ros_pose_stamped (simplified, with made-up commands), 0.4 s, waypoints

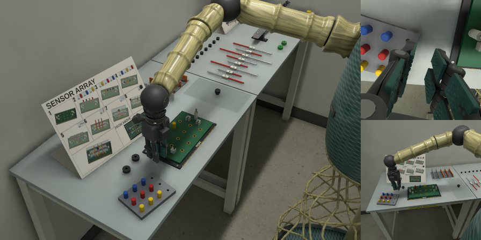R 759 118 120, 0 0 -100, -56 -83 0, 24. Camera 549 1049 1058, 11 -76 -64, -99 -15 1
pose: {position: {x: 0.7594, y: 0.1175, z: 0.1204}, orientation: {x: -0.956, y: 0.294, z: 0.001, w: 0.001}}
gripper: {position: 0.0241}

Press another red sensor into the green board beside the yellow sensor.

pose: {position: {x: 0.7661, y: 0.1924, z: 0.0956}, orientation: {x: -0.953, y: 0.301, z: 0.002, w: 0.005}}
